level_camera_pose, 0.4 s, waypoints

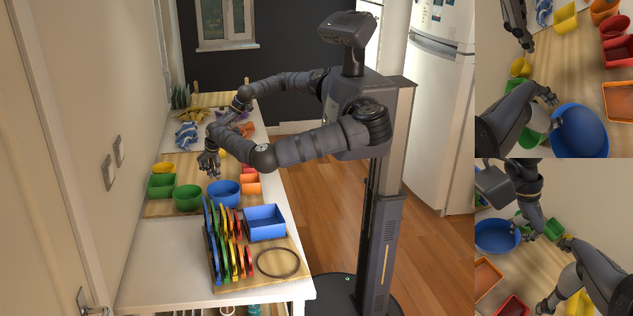R -88 702 1549, 0 100 0, -96 0 -28, 96, tips 15 -22 117, 21 116 118, 4 116 119, -12 117 116, -28 112 97. L -133 786 1416, 13 97 -19, 55 -23 -80, 26, tips 15 -27 124, 24 -67 126, 6 -68 126, -10 -40 66, -22 -39 60. Base. Camera 894, -2 45 89, 100 5 0
R478675637500600500404500472096t500500500i500500500m500500500r500500500l500500500 L467696604513597481555477420026t500500500i500500500m500500500r500500500l500500500 B500500500

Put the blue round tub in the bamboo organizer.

Rm500500499l500501499 L466697607512597481553478418026i500501500r500500499
